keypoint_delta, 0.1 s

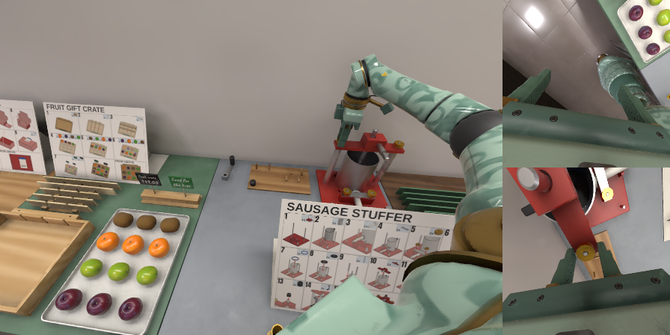R 299 397 551, 0 100 -1, -29 -1 -96, 37. L -511 283 -79, 0 100 1, 87 0 49, 110. Base. Camera 626, 0 69 72, 100 0 0

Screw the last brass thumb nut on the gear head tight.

R500500499489500466510501536 L500500500 B500500500
